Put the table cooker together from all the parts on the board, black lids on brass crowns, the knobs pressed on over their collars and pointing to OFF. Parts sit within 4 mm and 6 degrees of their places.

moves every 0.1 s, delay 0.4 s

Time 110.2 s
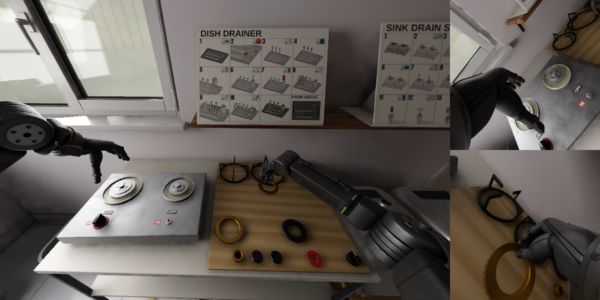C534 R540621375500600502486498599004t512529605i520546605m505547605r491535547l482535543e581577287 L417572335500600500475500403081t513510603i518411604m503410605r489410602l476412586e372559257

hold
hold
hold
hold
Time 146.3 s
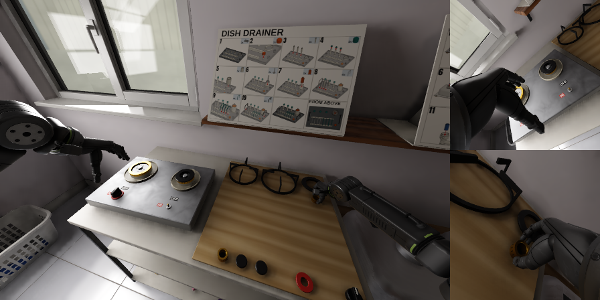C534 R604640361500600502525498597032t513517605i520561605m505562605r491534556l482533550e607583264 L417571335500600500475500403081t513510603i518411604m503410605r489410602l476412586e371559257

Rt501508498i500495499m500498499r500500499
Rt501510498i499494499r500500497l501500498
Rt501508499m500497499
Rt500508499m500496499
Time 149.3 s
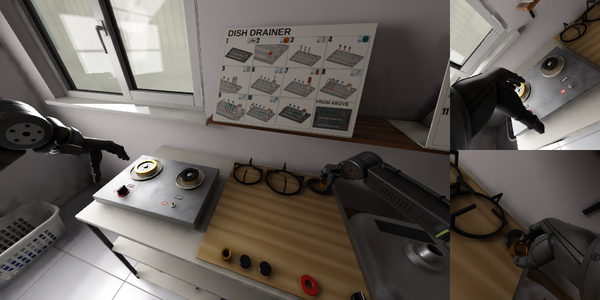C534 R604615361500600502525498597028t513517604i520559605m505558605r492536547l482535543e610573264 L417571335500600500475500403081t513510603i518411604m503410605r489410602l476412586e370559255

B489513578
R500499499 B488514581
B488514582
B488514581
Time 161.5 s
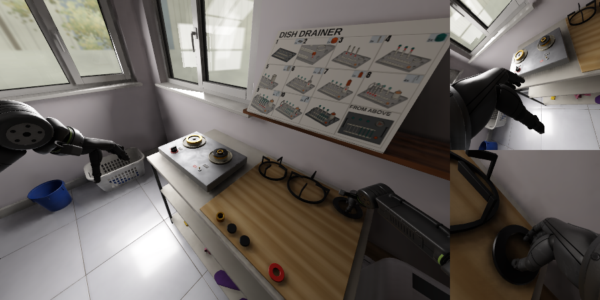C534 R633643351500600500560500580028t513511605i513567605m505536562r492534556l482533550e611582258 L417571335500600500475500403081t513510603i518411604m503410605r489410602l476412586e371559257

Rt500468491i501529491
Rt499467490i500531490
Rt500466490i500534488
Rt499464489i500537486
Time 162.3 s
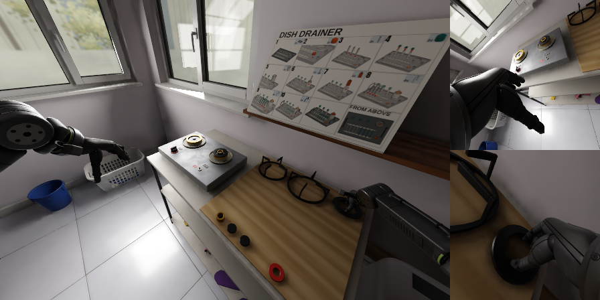C534 R633642351500600500560500580030t515510606i513568608m505536562r492534556l482533550e611582258 L417571335500600500475500403081t513510603i518411604m503410605r489410602l476412586e371559258

Rt501457482i500546480
Rt500455480
hold
Rt498456481i499546480
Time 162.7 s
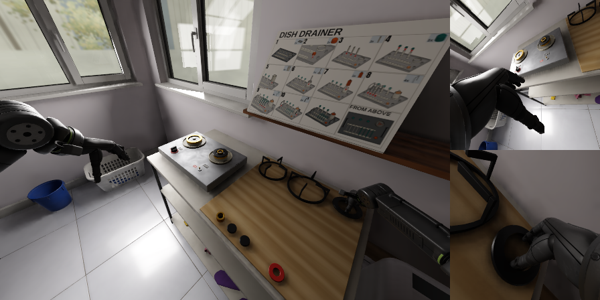C534 R633642351500600500560500580030t514509607i514567608m505536562r492534556l482533550e611582258 L417571335500600500475500403081t513510603i518411604m503410605r489410602l476412586e372559257

Ri499546480
R500499498i499546480
R498492497t499457482i499546480
R495483495500499500500i499546480
R486474489500496500500
R476470482500493500500t500458483
R466468476500491500500
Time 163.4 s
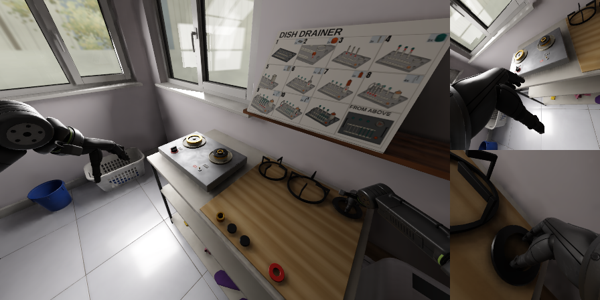C534 R633642351500600500560500580031t514508607i514567608m505536562r492534556l482533550e612582258 L417571335500600500475500403081t513510603i518411604m503410605r489410602l476412586e371559257

R461467473500490501500e518482472
R459466471500490501500e516482474
R459466471499489501500
R460467471499490501500
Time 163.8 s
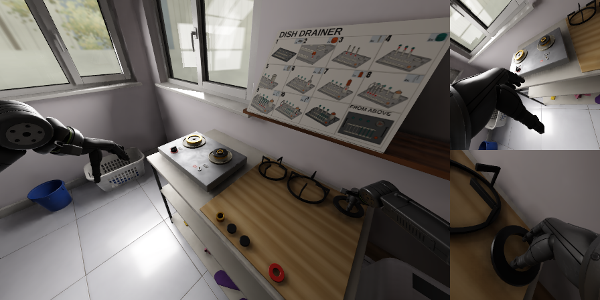C534 R628635347501600501556499583031t514508607i514567608m505536562r492534556l482533550e616579251 L417571335500600500475500403081t513510603i518411604m503410605r489410602l476412586e371559257

R463468473499490500500t500459483
R469474478500492500500t500459484
R477480484500494501500i498546480
R487488490500496501500i498547480
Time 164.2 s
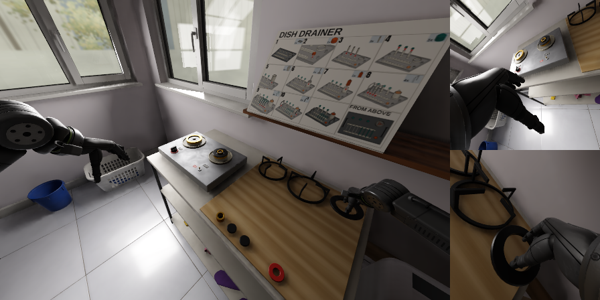C534 R616625339500600501547499588031t514508607i514566608m505536562r492534556l482533550e621574244 L417571335500600500475500403081t513510603i518411604m503410605r489410602l476412586e371559257

R494494495
hold
hold
Rt500458483
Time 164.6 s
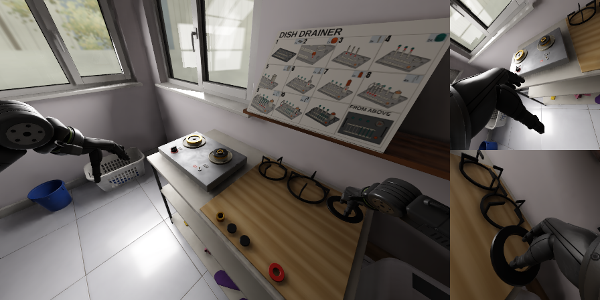C534 R604615331500600501537499593031t514508607i513566608m505536562r492534556l482533550e623571238 L417571335500600500475500403081t513510603i518411604m503410605r489410602l476412586e371559258

Rt500458483i499547480
Ri499547480
Rt499457482i499547480 B501502501
B504507502
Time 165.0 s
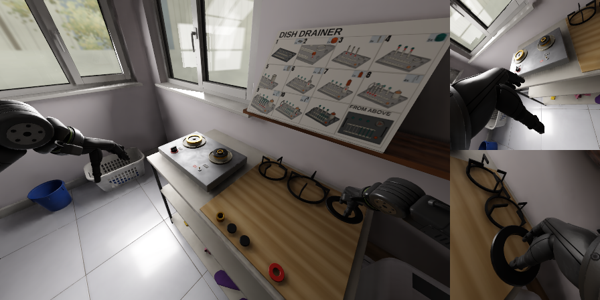C534 R603614331500600500536500593031t514508607i513566608m505536562r492534556l482533550e623570238 L417571335500600500475500403081t513510603i518411604m503410605r489410602l476412586e371559258

Rt500457482i499547480 B508514503
B512521505
B516527507
B519532509
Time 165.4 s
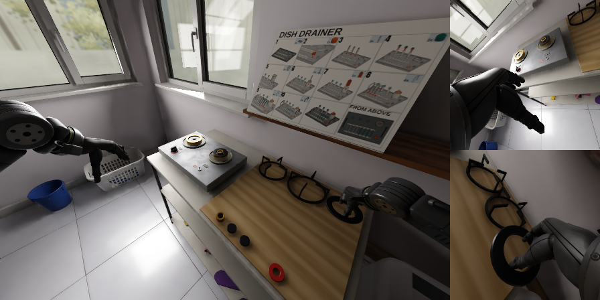C534 R603615331500600501536500593031t514508607i513566608m505536562r492534556l482533550e622570239 L417571335500600500475500403081t513510603i518411604m503410605r489410602l476412586e371559258

Rt500457481 B522537510
B525543511
R499498499t500457481i499547480 B528548513
B530552514
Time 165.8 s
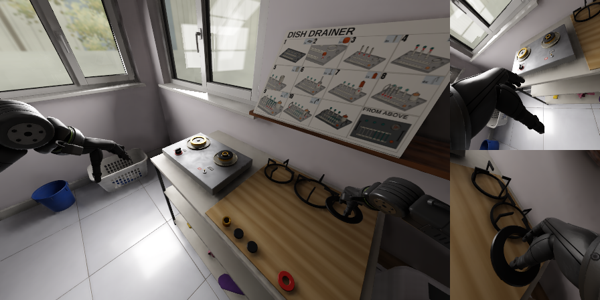C534 R603615331500600500536500593031t514508607i513566608m505536562r492534556l482533550e621571240 L417571336500600500475500403081t513510603i518411604m503410605r489410602l476412586e369559259

B532556515
B533559515
Ri500548480 B535562516
Rt500458482 B536563517
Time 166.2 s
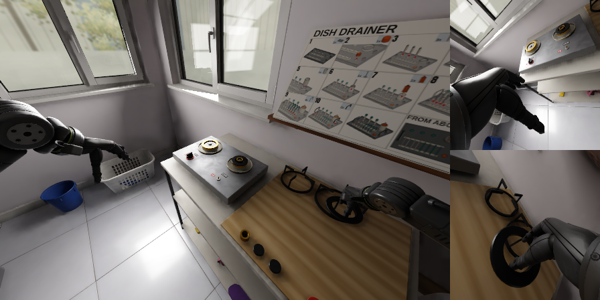C534 R603615331500600501536500593032t514506607i513564608m505536562r492534556l482533550e620571241 L417571336500600500475500403081t513510603i518411604m503410605r489410602l476412586e368559260

Rt500459482 B537565518
B537566518
Ri499548480 B538566517
B538565517
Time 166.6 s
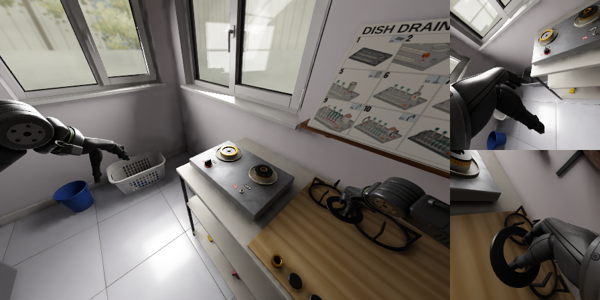C534 R603614331500600500536500593032t515506607i514565608m505536562r492534556l482533550e623570238 L417571335500600500475500403081t513510603i518411604m503410605r489410602l476412586e371559258

Ri498548480 B537564517
B535562517
B534560516
B533557515
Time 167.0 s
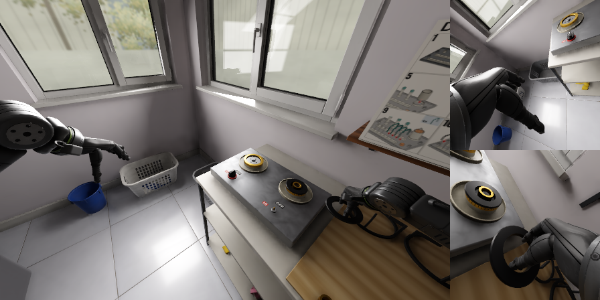C534 R603614331500600500536500593032t515506607i514564608m505536562r492534556l482533550e621570241 L417571335500600500475500403081t513510603i518411604m503410605r489410602l476412586e369559259

Rt499458482 B531553514
B528549513
Rt499458481 B525545512
B523540511
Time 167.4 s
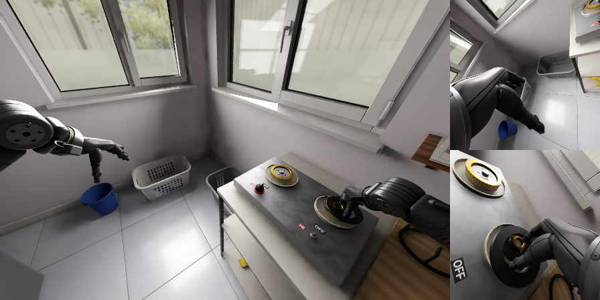C534 R603614330500600500536500593032t515506607i514564608m505536562r492534556l482533550e621570241 L417571335500600500475500403081t513510603i518411604m503410605r489410602l476412586e369559259

B520534509
B516528507
B512522506
B509515504
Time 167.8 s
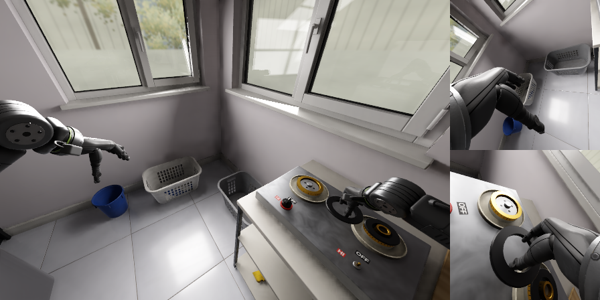C534 R603614330500600500536500593032t514506607i513564608m505536562r492534556l482533550e622570239 L417571335500600500475500403081t513510603i518411604m503410605r489410602l476412586e370559258

Ri499549480 B506509503
hold
hold
hold
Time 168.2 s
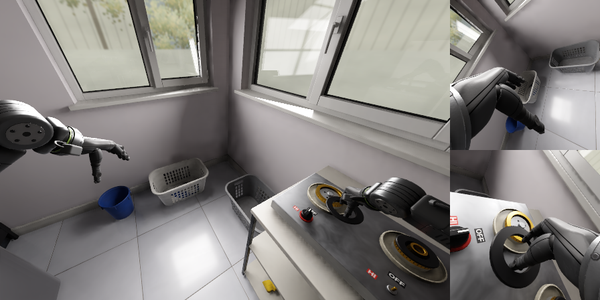C534 R603614330500600500536500593032t514506607i513564608m505536562r492534556l482533550e624570237 L417571335500600500475500403081t513510603i518411604m503410605r489410602l476412586e372559257

hold
hold
hold
R504500510
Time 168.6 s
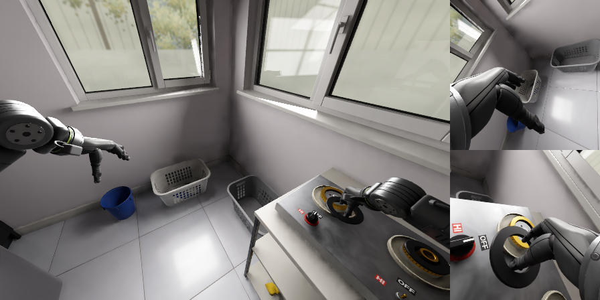C534 R603614330500600500536500593032t514506607i514564608m505536562r492534556l482533550e623570237 L417571335500600500475500403081t513510603i518411604m503410605r489410602l476412586e372559257

R510501522
R517502538
R520502547
R519501544
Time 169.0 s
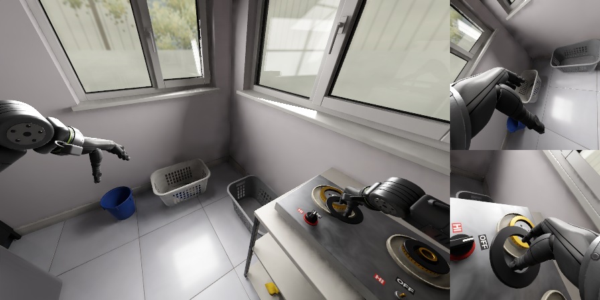C534 R603614331500600500536500593032t514506607i514564608m505536562r492534556l482533550e623570238 L417571335500600500475500403081t513510603i518411604m503410605r489410602l476412586e371559257

R515500535
R509500520
hold
hold
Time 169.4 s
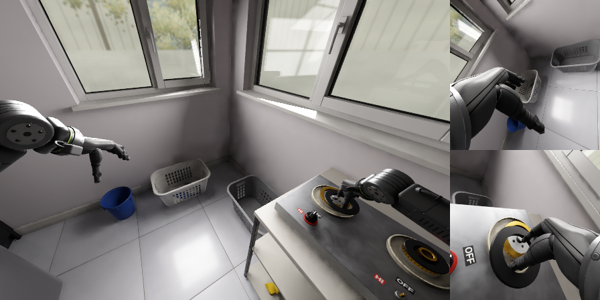C534 R609616344499600500536500593032t514506607i514564608m505536562r492534556l482533550e619573250 L417571335500600500475500403081t513510603i518411604m503410605r489410602l476412586e371559258

hold
R501499499500500500500
hold
hold
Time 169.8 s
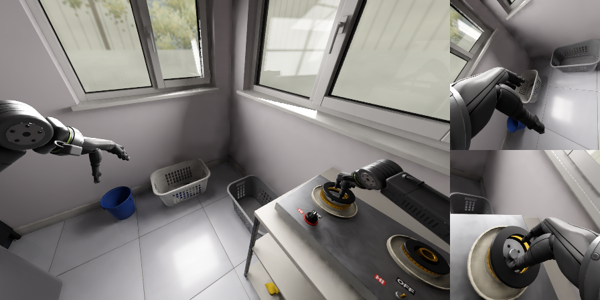C534 R612616351500600500536500593032t514506607i514564608m505536562r492534556l482533550e617574254 L417571335500600500475500403081t513510603i518411604m503410605r489410602l476412586e371559257

hold
R499498499
hold
hold
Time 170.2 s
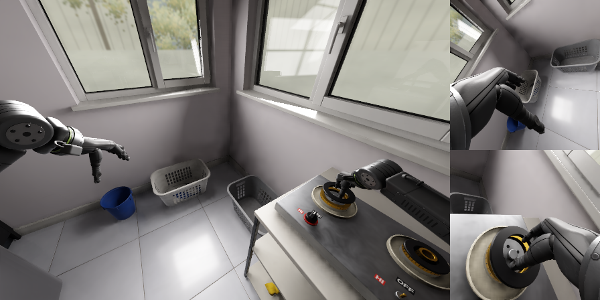C534 R612616351500600500536500593032t514505607i514564608m505536562r492534556l482533550e617574254 L417571335500600500475500403081t513510603i518411604m503410605r489410602l476412586e371559257

hold
hold
hold
hold
Rt500459481
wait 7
R502505500501500500500i499550480
R503512500
R503515500
R502514500501500500500
R501511499
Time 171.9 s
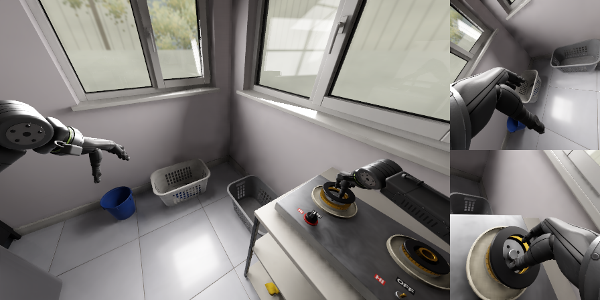C534 R612616351500600500536500593032t514504607i514563608m505536562r492534556l482533550e617574254 L417571335500600500475500403081t513510603i518411604m503410605r489410602l476412586e371559257

R500509499
hold
hold
hold
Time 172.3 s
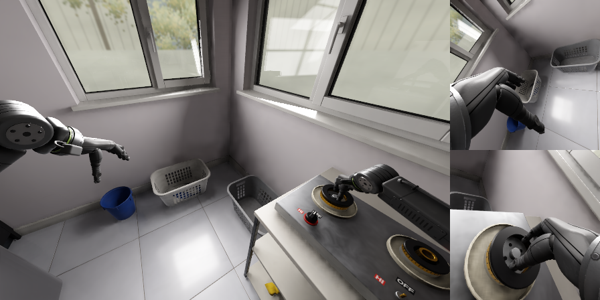C534 R613622351500600501536499593032t514505607i514563608m505536562r492534556l482533550e616576254 L417571335500600500475500403081t513510603i518411604m503410605r489410602l476412586e371559257

Rt499475492i497527495
Rt499492497i499506497
Rt499499497i499502497
Rt499500498
Rt499505499
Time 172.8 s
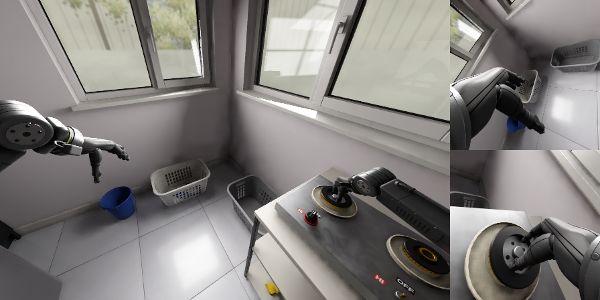C534 R613623351500600501536499593032t514505607i513563608m505536562r492534556l482533550e616576254 L417571335500600500475500403081t513510603i518411604m503410605r489410602l476412586e371559257

Rt500501500i500501500
Rt501518498i502482496m500500499r500500499l500500499
Rt503539489i505462484m500500497r500500497l501500498
Rt506553473i508455470
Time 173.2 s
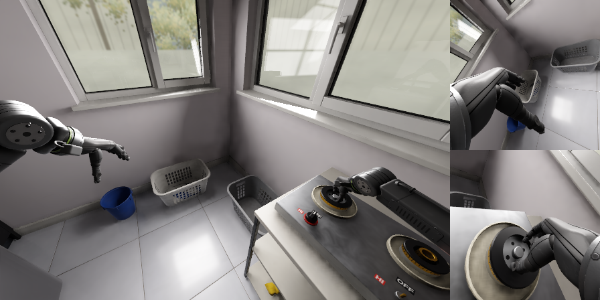C534 R613623351500600502536499593030t513508605i513564605m505536562r492534556l482533550e616576254 L417571335500600500475500403081t513510603i518411604m503410605r489410602l476412586e372559257

Rt499492501i498518504m500500501r500500501l500500501
Rt499484503i496532511l500500501
Rt499485503i496529510
Rt499490501i498514502
Rt500498500i500503500
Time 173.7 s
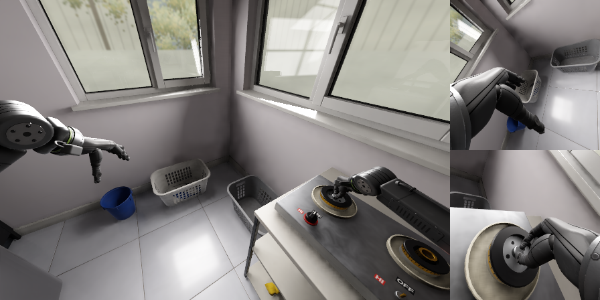C534 R613622351500600501536499593000t514527602i517534595m505536560r492534553l483533549e616576254 L417571335500600500475500403081t513510603i518411604m503410605r489410602l476412586e372559258

hold
Rt500501500i500501500
hold
hold
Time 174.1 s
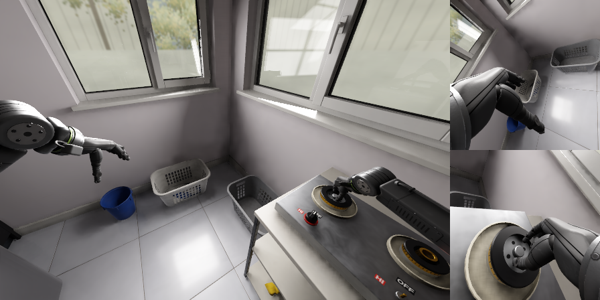C534 R613623351500600501536499593024t513513605i513563606m505536562r492534555l482533550e616576254 L417571335500600500475500403081t513510603i518411604m503410605r489410602l476412586e371559257

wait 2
R500499499
R500499498
R499499497
hold
R499499497
R500499497
R500498496
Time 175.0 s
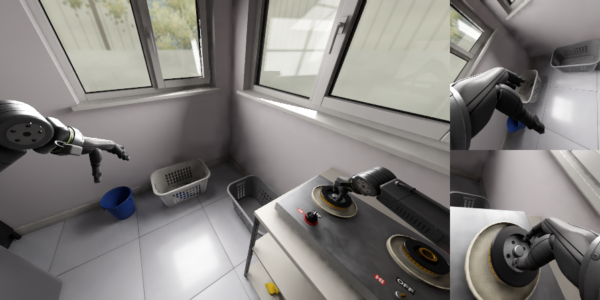C534 R613623351500600501536499593024t513514605i513565606m505536562r492534555l482533550e616576254 L417571335500600500475500403081t513510603i518411604m503410605r489410602l476412586e371559257

R499498496
R499499496
R499499497
R500499497
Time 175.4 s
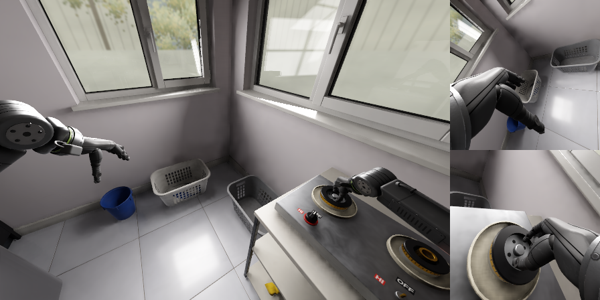C534 R612623351500600501536499593024t513514605i513565606m505536562r492534555l482533550e616576253 L417571335500600500475500403081t513510603i518411604m503410605r489410602l476412586e371559257

hold
R500499498
hold
hold
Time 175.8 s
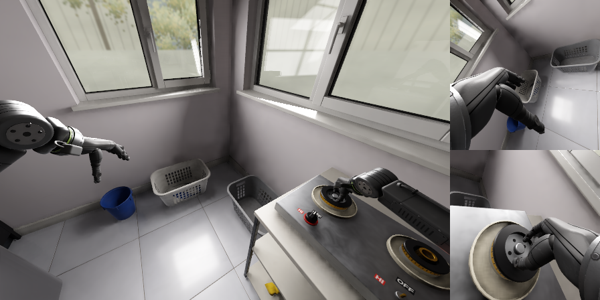C534 R612622350500600501536499593024t513514605i513565606m505536562r492534555l482533550e617576252 L417571335500600500475500403081t513510603i518411604m503410605r489410602l476412586e371559257

R500493499
R500487499
R500487499
Re501494501
hold
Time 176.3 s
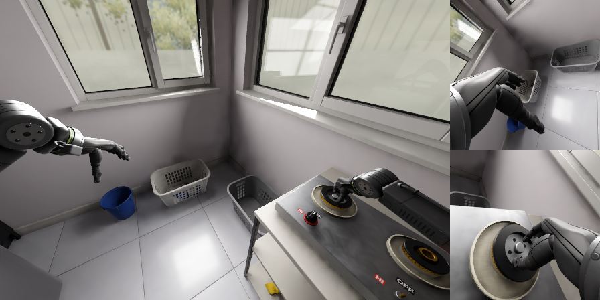C534 R612622349500600501536499593023t513514605i513565606m505536562r492534555l482533550e617576252 L417571335500600500475500403081t513510603i518411604m503410605r489410602l476412586e371559257

hold
hold
hold
Rt500497500i500504500
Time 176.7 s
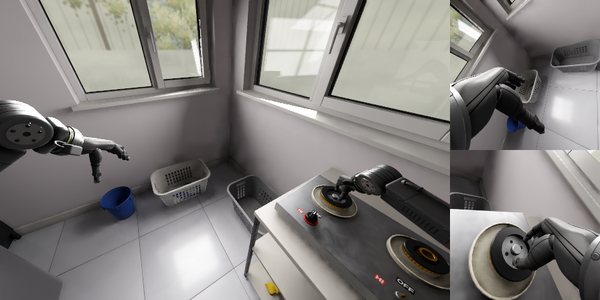C534 R612619349500600502536499593024t512514605i513565606m505536562r492534555l482533550e617574252 L417571335500600500475500403081t513510603i518411604m503410605r489410602l476412586e371559257

Rt500490501i500512501
Rt500482500i500519500
Rt500479499i500519498
Ri500512497
Rt500492498
hold
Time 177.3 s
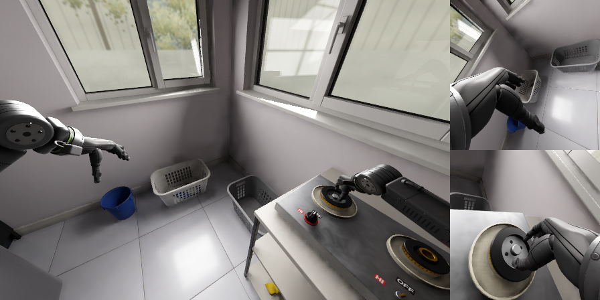C534 R612619349500600501536499593034t512508605i513573606m505536562r492534555l482533550e617574252 L417571335500600500475500403081t513510603i518411604m503410605r489410602l476412586e371559257

hold
R502500498500501500500t500502500i500499500
R511500497500504500500t500509500i500494499
R524500495500509500500t500512496i500489491
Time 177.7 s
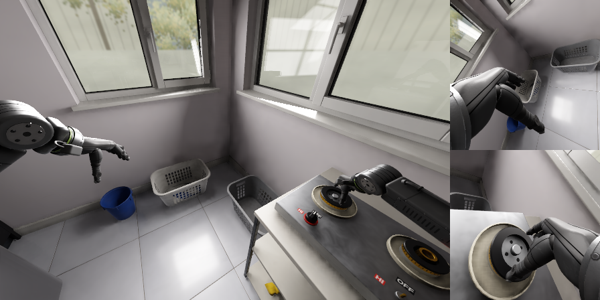C534 R612619349500600501536499593058t512490603i513586605m505536562r492534555l482533550e617574252 L417571335500600500475500403081t513510603i518411604m503410605r489410602l476412586e371559257

R539500493500514500500t500514490i500490490
R549500491499518500500t500505494i500498493
R547501491499517500500t500504494i500499496
R537500493499514500500t500503500i500497499
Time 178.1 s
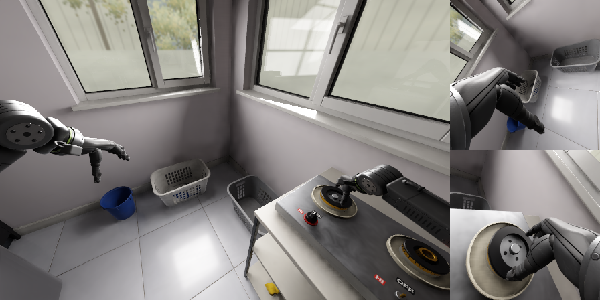C534 R614619349500600501538499592050t512495604i513580606m505536562r492534555l482533550e618574252 L417571335500600500475500403081t513510603i518411604m503410605r489410602l476412586e372559257

R522500495500508500500t500502497i500498498
R510499497t500504499i500497500
Rt500499498i500501499
Rt500499499
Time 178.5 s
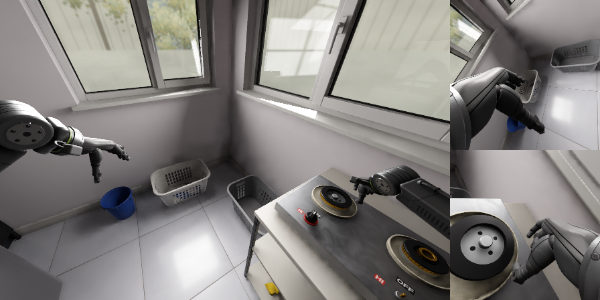C534 R629619346499600500555500583036t513505596i513573596m505536562r492534555l482533550e618574251 L417571335500600500475500403081t513510603i518411604m503410605r489410602l476412586e371559257

hold
hold
B500501496
B501502489
B503503480
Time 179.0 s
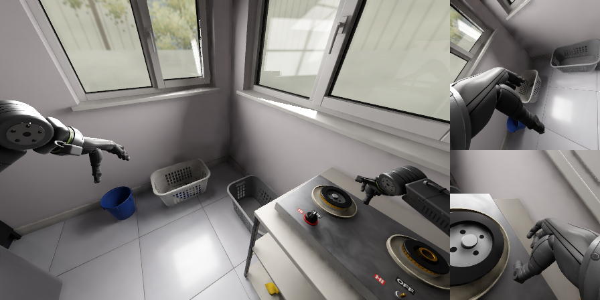C534 R633619346500600500559500581034t513507593i513572594m505536562r492534555l482533550e618574250 L417571335500600500475500403081t513510603i518411604m503410605r489410602l476412586e371559257

B504505472
B505507464
B506508456
B507509449
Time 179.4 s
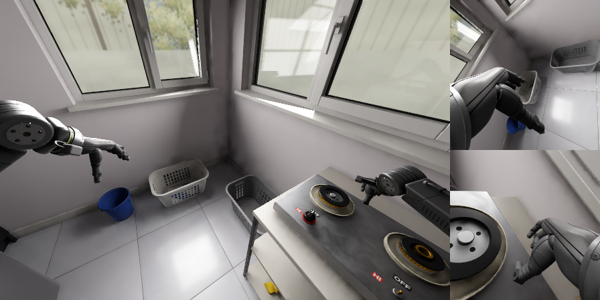C534 R633619346500600500559500581035t513507593i513572594m505536562r492534555l482533550e618574251 L417571335500600500475500403081t513510603i518411604m503410605r489410602l476412586e372559258

B508510442
B509511436
B510511431
B510512426
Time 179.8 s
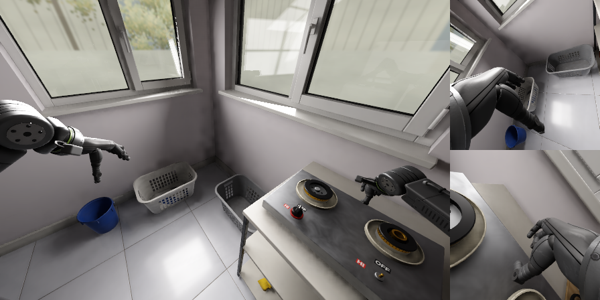C534 R633619346500600500559500581035t513507593i513572594m505536562r492534555l482533550e618574252 L417571335500600500475500403081t513510603i518411604m503410605r489410602l476412586e371559255

B511513422
B511514418
B512514416
B512515414
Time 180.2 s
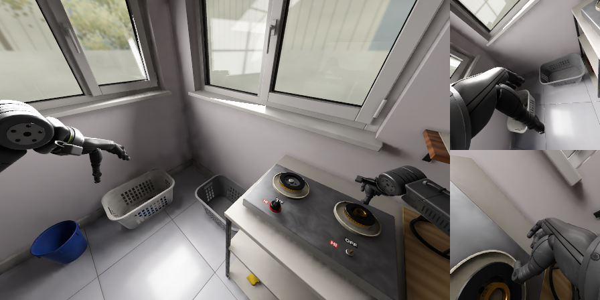C534 R633619346500600500559500581035t513507593i513572594m505536562r492534555l482533550e618574250 L417571335500600500475500403081t513510603i518411604m503410605r489410602l476412586e372559257

B512515413
B512515412
B512514413
B512514415
